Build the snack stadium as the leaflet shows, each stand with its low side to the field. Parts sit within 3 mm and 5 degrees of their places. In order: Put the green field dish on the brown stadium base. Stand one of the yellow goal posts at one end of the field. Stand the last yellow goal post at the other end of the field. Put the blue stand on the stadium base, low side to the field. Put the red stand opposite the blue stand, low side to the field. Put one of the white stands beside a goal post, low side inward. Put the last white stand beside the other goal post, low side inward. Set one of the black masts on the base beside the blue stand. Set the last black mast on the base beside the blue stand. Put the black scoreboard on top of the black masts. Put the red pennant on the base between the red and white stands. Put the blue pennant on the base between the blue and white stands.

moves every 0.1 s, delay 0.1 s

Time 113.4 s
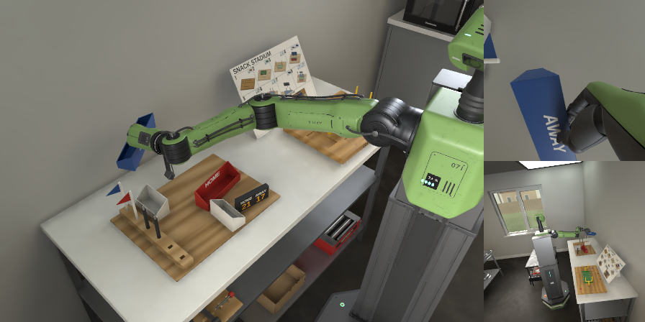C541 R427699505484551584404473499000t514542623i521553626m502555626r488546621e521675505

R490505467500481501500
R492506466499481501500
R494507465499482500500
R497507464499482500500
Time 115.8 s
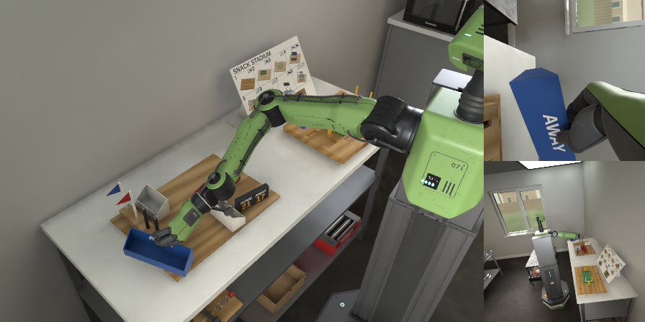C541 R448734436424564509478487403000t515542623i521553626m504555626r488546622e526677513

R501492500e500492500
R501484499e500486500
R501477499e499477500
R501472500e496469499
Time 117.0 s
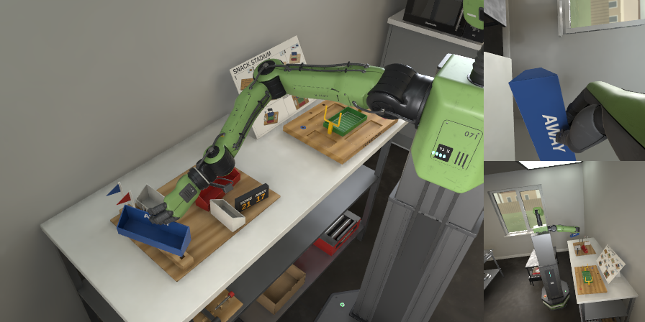C541 R448710436424564509478488403000t516542623i522553626m505555626r488546622e525651512

R500494500e504499501
hold
hold
hold
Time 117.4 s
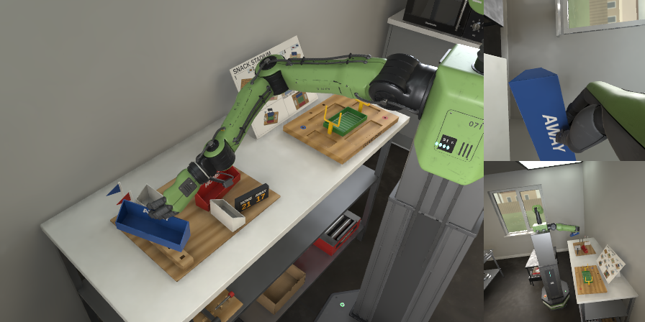C541 R448707436424564509478487403000t516542623i522553626m505555626r488546622e526649513

hold
B500500499
B500500492
B500500479
R500499501t507534481 B500500463
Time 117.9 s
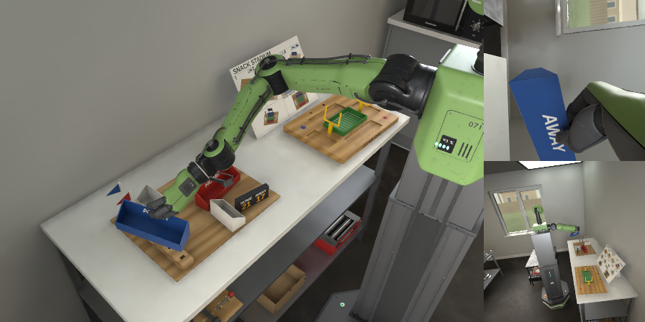C541 R448707437424564509478487403000t516542623i522553626m505555626r488546622e527649513

B500500449
B500500438
R501499501 B500500430
B500500427
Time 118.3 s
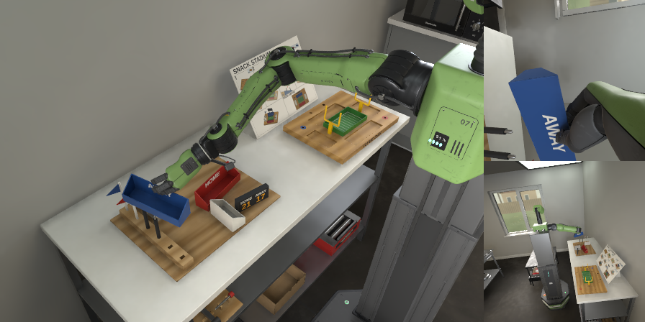C541 R448707464426564520464488407000t516542623i522553626m505554626r488546622e536649528

R500499500 B500500427
B500500430
B500500436
R501499499 B500500446
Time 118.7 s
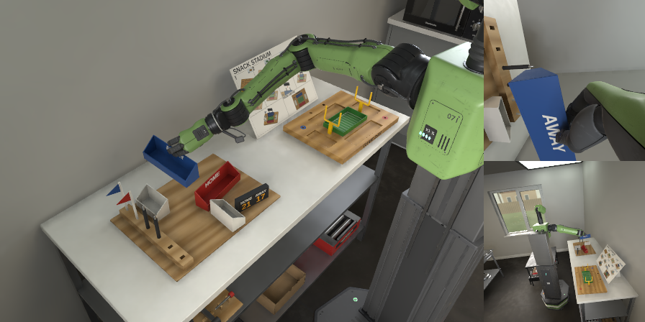C541 R454707504432564535446487417000t516542623i522553626m505554626r488546622e554649548

B500500458
B500500473
R500499497 B499500488
B495500498
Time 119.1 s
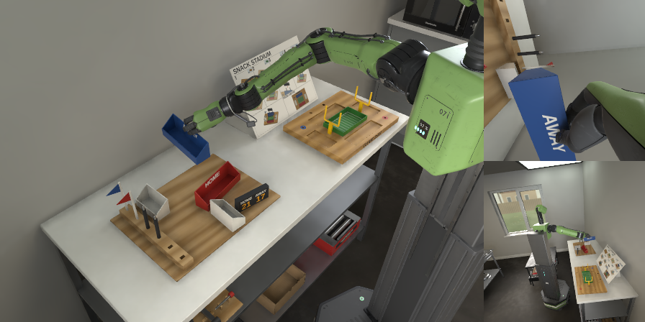C541 R463707528437564544435487425000t516542623i522552626m505554626r488546622e567649558

B487500503
B477500505
B467500505
R504497501 B458500506
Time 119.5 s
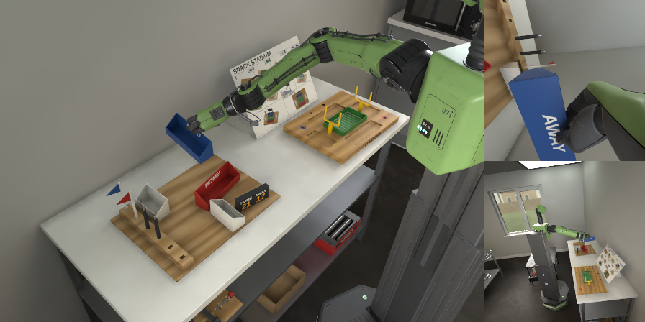C541 R466707528437564544435488425000t516542623i522553626m505554626r488546622e572649559

B450500507
B444499509
B438499510
Rt508534481m500482488r500500499 B434499510
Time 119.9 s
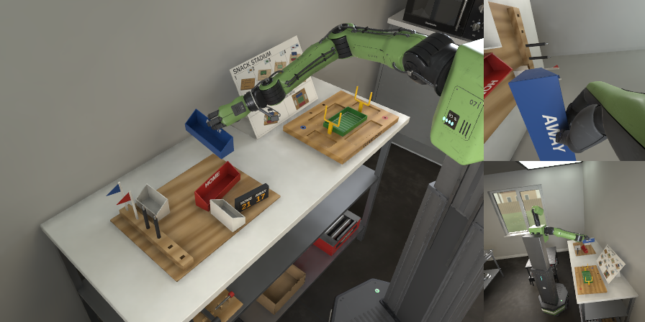C541 R483707534436564542437487423000t516542623i522552626m505554626r488546622e588649567

B431499509
Rm500482489r499501500 B430499510
B430499510
B432499510
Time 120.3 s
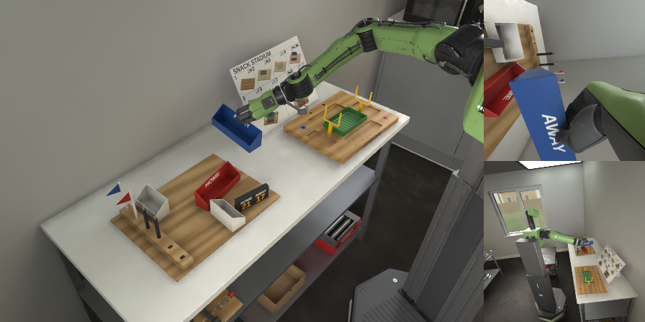C541 R507707542434564540439487421000t516542624i522553626m505554625r488546621e610649578

B435500509
B440500508
B446500509
B454500509
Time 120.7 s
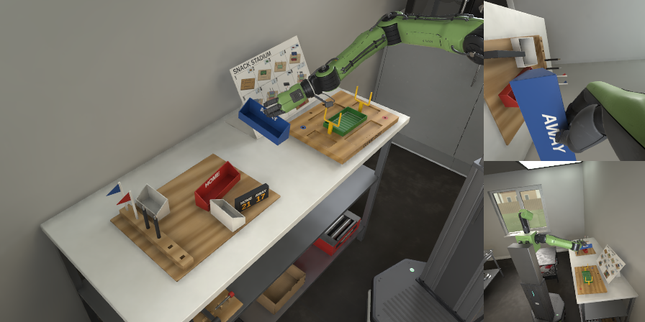C541 R530706552433564539441487420000t516542624i522553626m505554625r487547621e632649590

B462500507
B471500505
B480500504
B490500502
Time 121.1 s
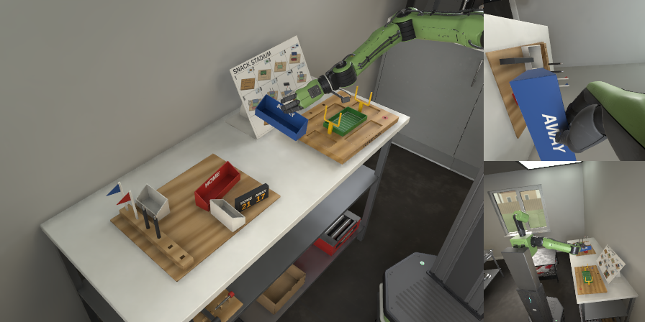C541 R543706557432564537443487419000t516542624i522553626m505554625r487547621e644649597

hold
hold
hold
hold
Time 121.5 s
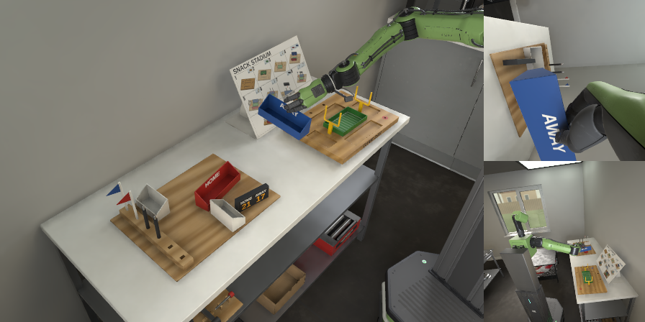C541 R545707557432564537443487418000t516542624i522553626m505554625r487547621e646649599

hold
hold
hold
hold
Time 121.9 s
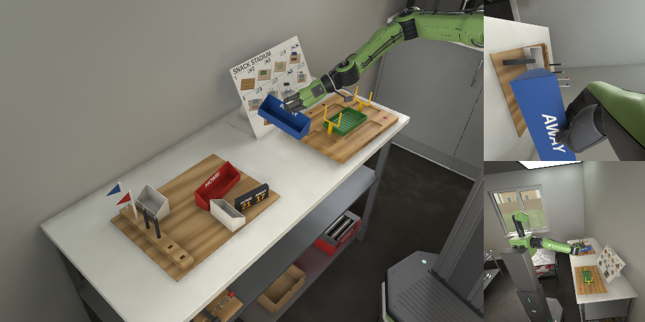C541 R545706557432564537443487419000t516542624i522553626m505554625r487547621e646649598

R505513504500500499500
R511527509500500497500
R516538512500500496500
R519543512501500496500t507533481
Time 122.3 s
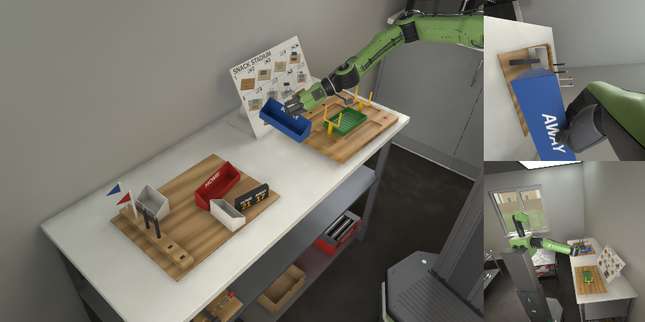C541 R547712559434565537443489418000t516542624i522553626m505553625r487547621e648653598

R522545511501500495500
R523544509500500495500
R524542508500500495500
R523539507500500496500
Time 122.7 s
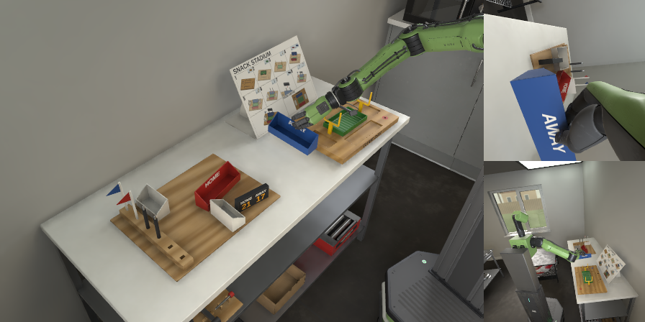C541 R556731564439569538443493418000t516541624i522552626m505553625r487547621e656665597

R517533504
R510526501499500499500
R504514500
hold
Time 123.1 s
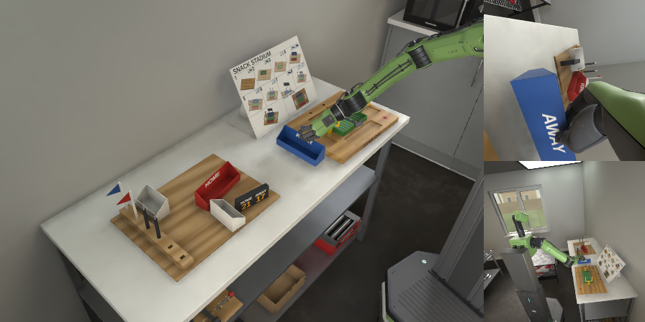C541 R563746566441572537442495418000t516541624i522552626m505553625r487547621e662675594

hold
hold
R501502500
R501505501
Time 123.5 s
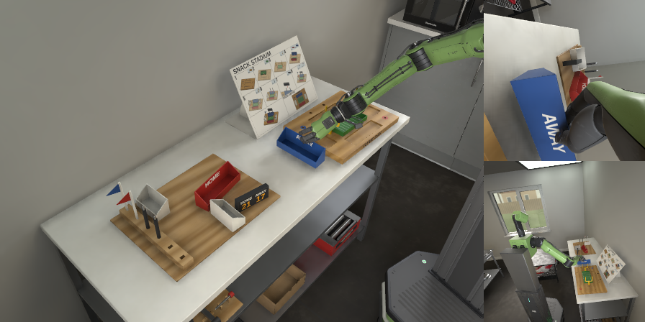C541 R563747566441572537442495418000t516541624i522552626m505553625r487547621e663676593

R502506501499499500500
R501506501t506533482m500484490
R501506501
R501505501
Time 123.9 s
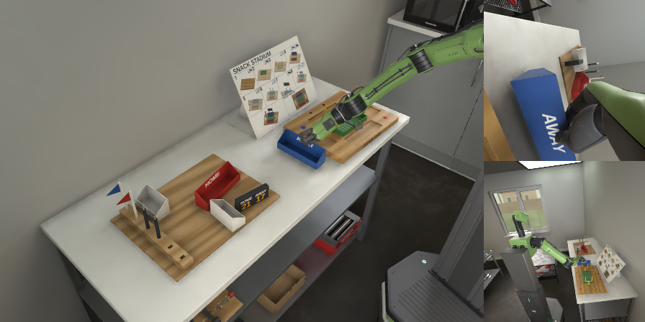C541 R564750567441572536443494418000t516541624i522552626m505553625r487547621e663678592

R502505501499499500500
R502506501
hold
R500501500500500500500
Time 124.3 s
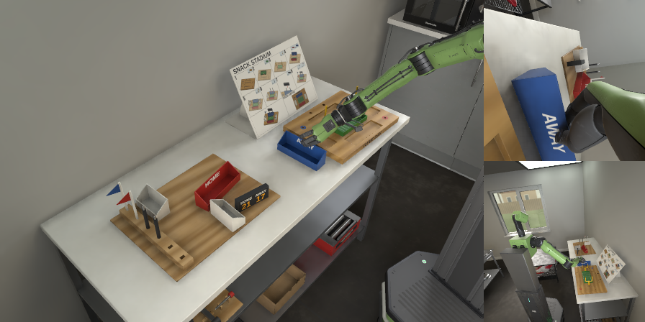C541 R564752567440572535444493418000t517541624i522553626m505553625r487547621e664679591

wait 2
Rt504526487i498479489m500489493
Rt501509497i499493497m500496498
Rt500499500i500501500m500501500r500501500
Rt500498500i501502500m500502500r500503500
Rt500497500i500503500m500503500r500504500
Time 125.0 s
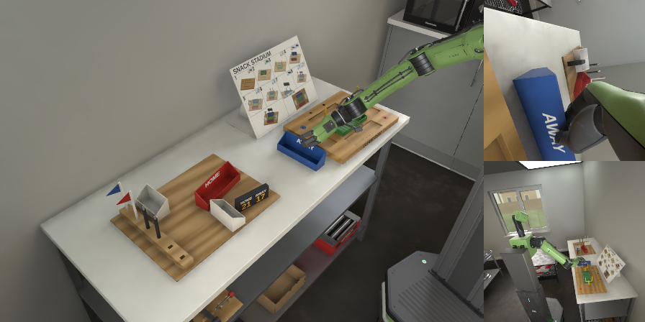C541 R564753567440572535444493418000t516540624i521554626m506554625r487547621e664680591

Rt500496500i500503500m500504500r500505500
Rt500492500i500508499m499507500r500510500
Rt499494500
Rm499504500r500510500
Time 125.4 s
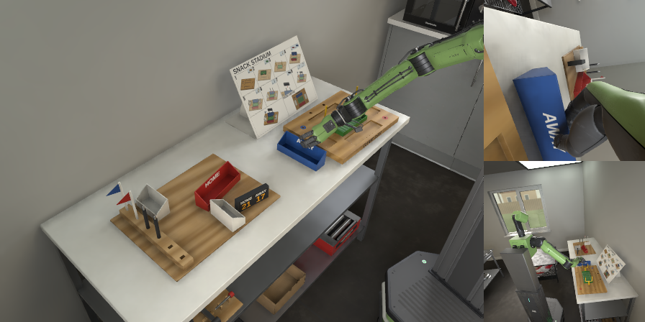C541 R564753567440572535444493418009t516535624i521559626m506559625r487554621e664680591

Ri500501500m499502500
R500499500
R499494500
R499488500500500499500
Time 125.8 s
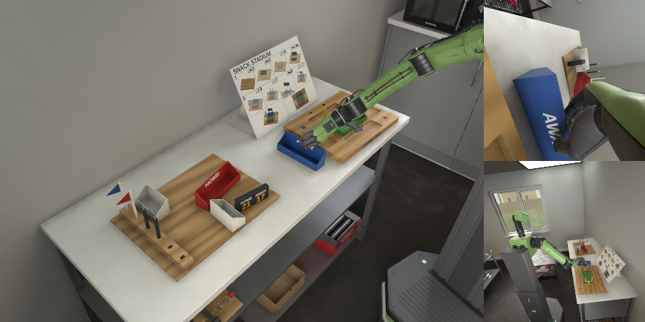C541 R564753567440572535444493418017t515531624i522563625m504563625r487563621e664679591

R500482500499500498500
R501478501499500497500t500502500i499498500m500498500r500498500
R505474500500499495500t500507498i499496499
R507473499500498494500t500502500i500498500
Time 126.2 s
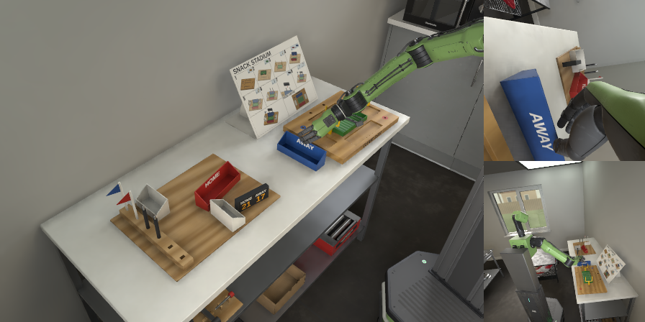C541 R564746567442574534444494418016t515531624i521562625m504563625r487563621e662672596

R505482498500499495500t501508498i500496499m500498499
Rt500498502i500501501m500500501
Rt500506498i500497499m500498499
Rt499496501i500502500m500501500
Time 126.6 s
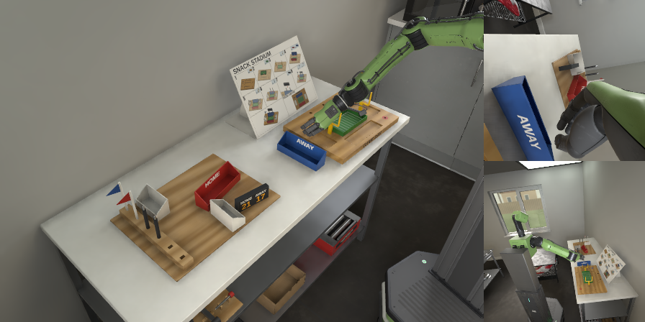C541 R566739567446577534444498417007t516537623i521559625m504560625r487562621e657659601

Ri500501501 B500500501
Ri500502501m500501501 B500500511
B500500528
R500499498 B500500543
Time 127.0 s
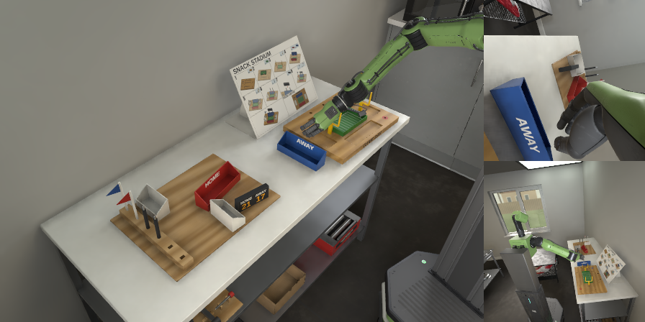C541 R565739564446577532446497416012t515534624i521560625m504561625r487562621e656659600

B500500547
B500500537
B500500519
R501500502
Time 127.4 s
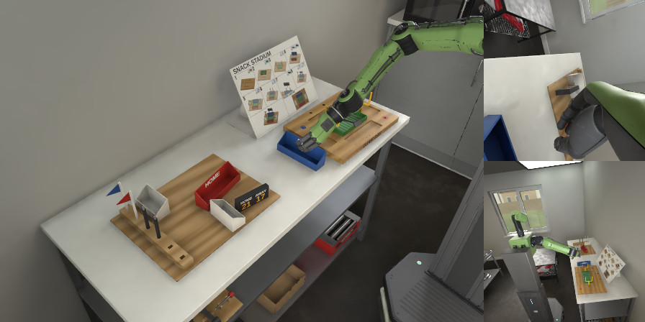C541 R559739544442577526456498410012t515534624i521560625m504561625r487562621e644659591

hold
hold
hold
hold
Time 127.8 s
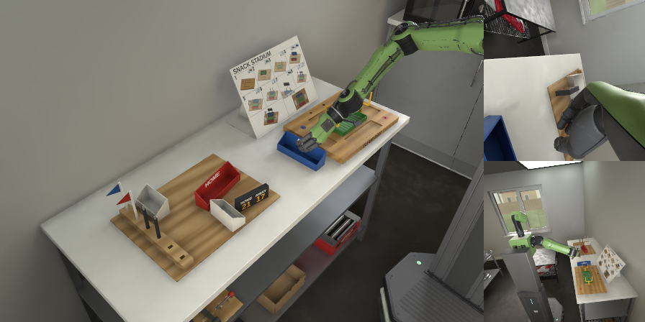C541 R559739545442577526456498410012t515534624i521560625m504561625r487562621e644659590

hold
hold
R497500504498505500500
R493500507496511499500
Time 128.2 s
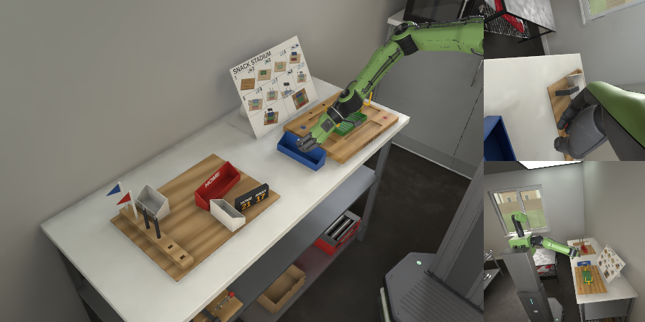C541 R559739545442578526456497410012t515534624i521560625m504561625r487562621e644659590

R491500510494515499500
R490500512494517499500
R490500512493518499500
R491500511493517499500
